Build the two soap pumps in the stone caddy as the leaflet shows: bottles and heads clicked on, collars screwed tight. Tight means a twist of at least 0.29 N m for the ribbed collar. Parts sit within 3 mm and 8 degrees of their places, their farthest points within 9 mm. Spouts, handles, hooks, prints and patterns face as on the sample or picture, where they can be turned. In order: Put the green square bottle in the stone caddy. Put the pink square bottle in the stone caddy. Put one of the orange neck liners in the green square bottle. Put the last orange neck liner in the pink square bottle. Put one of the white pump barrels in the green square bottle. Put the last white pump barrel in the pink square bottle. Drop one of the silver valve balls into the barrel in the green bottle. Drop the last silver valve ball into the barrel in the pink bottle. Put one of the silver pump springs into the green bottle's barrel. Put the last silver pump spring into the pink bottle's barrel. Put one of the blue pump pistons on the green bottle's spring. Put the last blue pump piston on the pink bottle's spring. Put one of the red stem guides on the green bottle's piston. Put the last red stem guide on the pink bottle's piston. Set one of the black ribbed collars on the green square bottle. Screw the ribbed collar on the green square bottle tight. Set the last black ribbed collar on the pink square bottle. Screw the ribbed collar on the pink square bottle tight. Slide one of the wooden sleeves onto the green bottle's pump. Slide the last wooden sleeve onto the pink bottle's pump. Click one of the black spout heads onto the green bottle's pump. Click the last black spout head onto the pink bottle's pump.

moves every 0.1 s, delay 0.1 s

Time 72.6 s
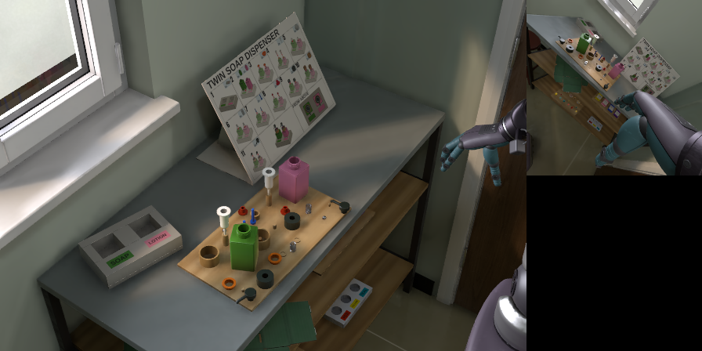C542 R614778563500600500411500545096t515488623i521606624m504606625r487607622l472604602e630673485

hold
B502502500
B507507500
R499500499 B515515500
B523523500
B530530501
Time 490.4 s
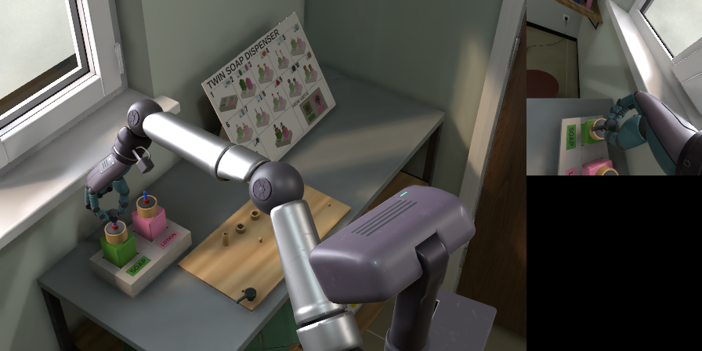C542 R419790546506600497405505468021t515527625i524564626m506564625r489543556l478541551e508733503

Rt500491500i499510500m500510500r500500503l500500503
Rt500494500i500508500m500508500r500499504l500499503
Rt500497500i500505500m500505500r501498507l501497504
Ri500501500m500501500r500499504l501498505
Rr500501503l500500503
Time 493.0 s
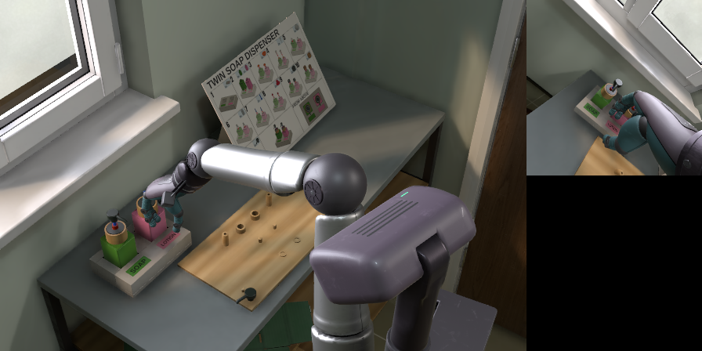C542 R450790537501600496414503550038t515520625i524573626m507573625r490540566l479539560e531702471

R529514491501524500500
R529514491501524500500
R529514491501524500500
R529513490501524500500
R528513490501524499500
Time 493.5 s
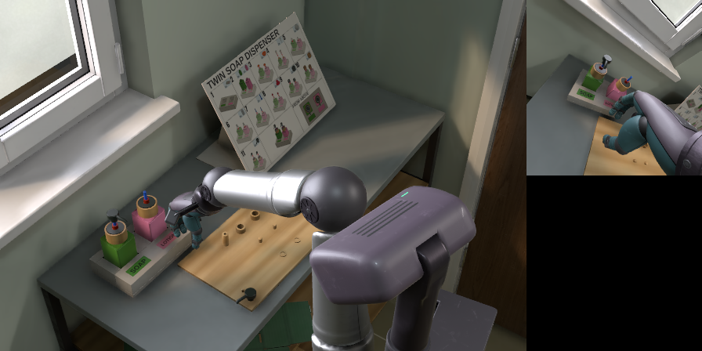C542 R462797533499600497437502577038t515520625i524573626m507573625r490540566l479539560e529697458

R528513490501524499500
R528514491501524499500
R529514491501524500500
R529514491501524500500
R529514491501525500500
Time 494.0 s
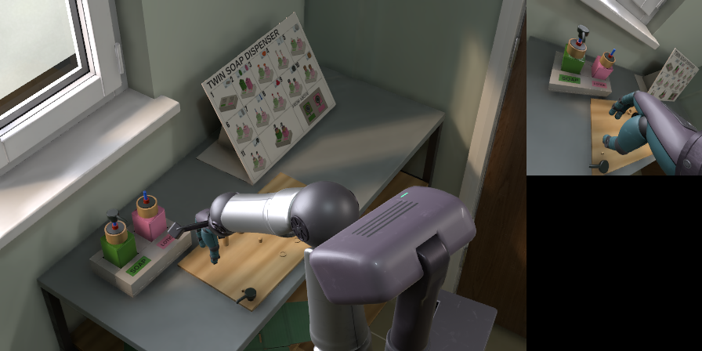C542 R473803529499600499467501594038t515520625i524573626m507573625r490540566l479539560e525696449

R528514491501525500500e495500492
R528514491500525499500
R529515492500525499500
R529517491501524499500
R528525492501522500500
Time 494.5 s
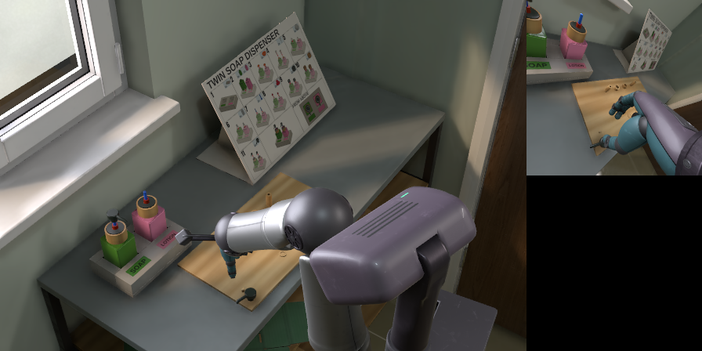C542 R485809525500600499503501600038t515520625i524573626m507573625r490540566l479539560e523696445

R525532492501518500500
R518532494500512500500
R510526497500507500500
R504515498
hold
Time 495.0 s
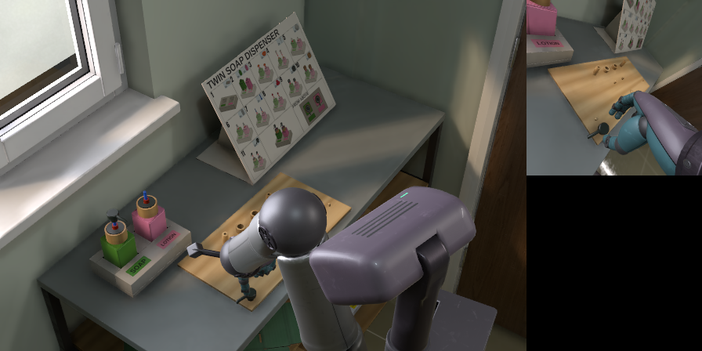C542 R493821523500600500523500597038t515520625i524573626m507573625r490540566l479539560e513698448

hold
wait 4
R501500501
hold
hold
R501500501
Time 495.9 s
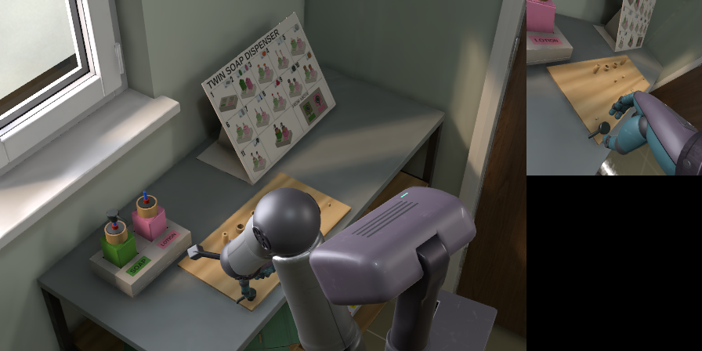C542 R493822523500600500524500597038t515520625i524573626m507573625r490540566l479539560e511699448

hold
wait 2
R500506500
R500511500
R500514500
R501513499
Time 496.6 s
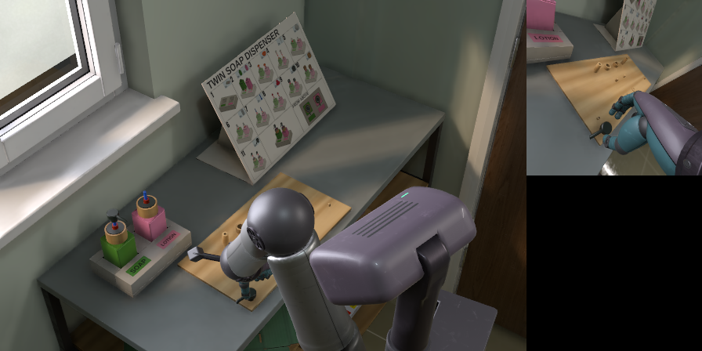C542 R493824523500600500524500597038t515520625i524573626m507573625r490540566l479539560e509699449

R502510499
R501507499
R501504500
hold
hold
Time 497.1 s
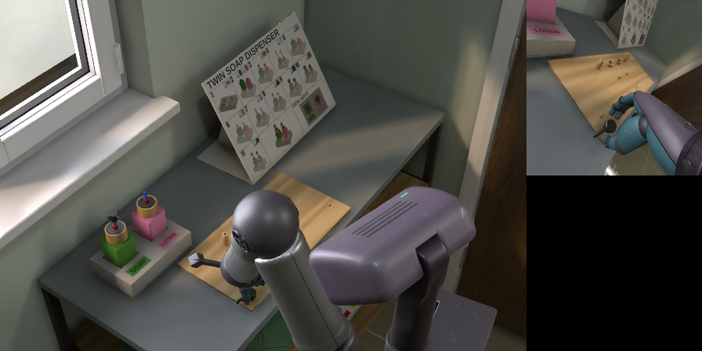C542 R493828523500600500524500597038t515520625i524573626m507573625r490540566l479539560e504702450

hold
Rt500506500i500494500m500495500
hold
Rt500506500i500494500m500495500
Rt500505500i500494500m500495500
Rt500505500i500494500m500495500
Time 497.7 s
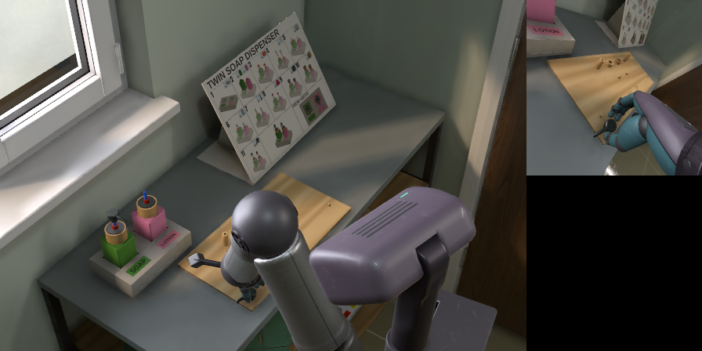C542 R493828523500600500524500597026t515526625i524567626m507568625r490540566l479539560e503702450

Rt500505500i500494500m500495500
Rt500500499i500499500m500495500
Rt501505499i499496499m500498499
Rt501512497i499494498m500496498r500500498l500500498
Rt502517495i499492497m499495497r500500497
